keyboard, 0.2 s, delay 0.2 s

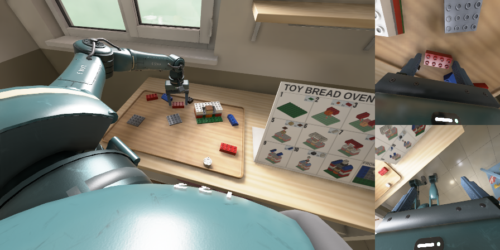R 438 166 33, 0 100 0, 77 0 -64, 110. L -50 464 582, 0 100 -1, -100 0 -5, 76. Base. Head 40 48. Camera 496, 0 74 67, 100 0 0

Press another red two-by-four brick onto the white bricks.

-
